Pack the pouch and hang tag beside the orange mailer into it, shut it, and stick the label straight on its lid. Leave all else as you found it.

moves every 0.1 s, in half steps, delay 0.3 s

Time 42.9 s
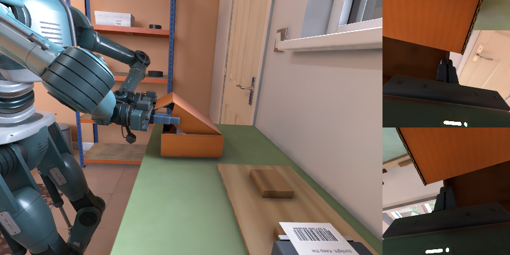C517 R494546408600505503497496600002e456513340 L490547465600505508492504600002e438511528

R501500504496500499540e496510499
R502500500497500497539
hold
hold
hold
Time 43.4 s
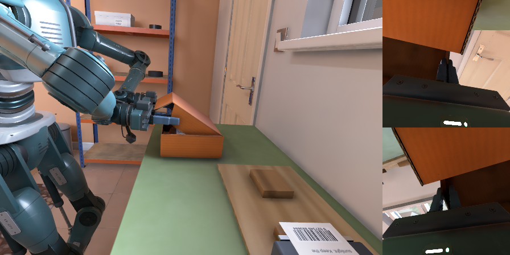C517 R494546409600505504497496600020e456514340 L490547465600505507493504600002e438511528

R502500500
hold
R498500500
R492500500e492512492
R480502498498500502500e483524486
R468502495496498501500e478530481
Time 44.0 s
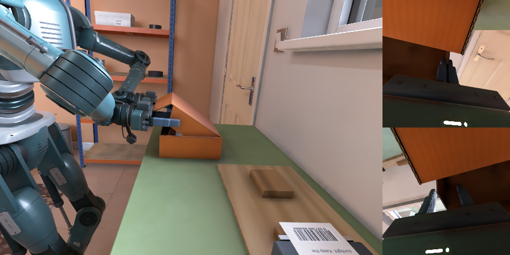C517 R495546409600504504496497600050e455514340 L490547464600505507493503600002e439511528

R458500485494496501500e472528471
R458500475494496501500e468522460
R471498453489494502500e457508435
R489496436483492504500e455480416
R510488437471486510500
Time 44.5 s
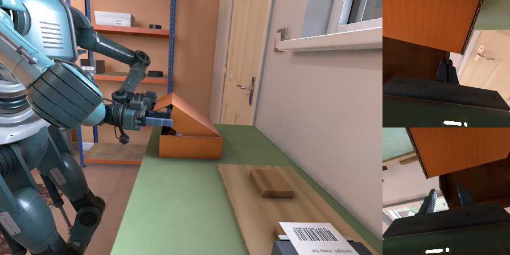C517 R488546408600505505495500600050e451520336 L490547465600505507493503600002e439510528

R527480453460480516500
R537472471446474521500
R542466487438472523500e492398451
R542462495435470525500e499394469
R541462501433468526500e506394491
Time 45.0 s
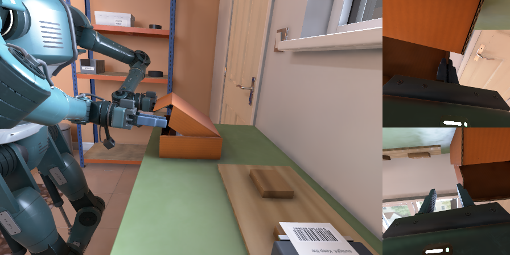C517 R487544394598515514483520597050e441511316 L490547464600505507493503600002e439510528

R534460514432468528500
R524456530432468528500
R510452556433468526500
R498450575435468527500e555384602
R484456591439472526500
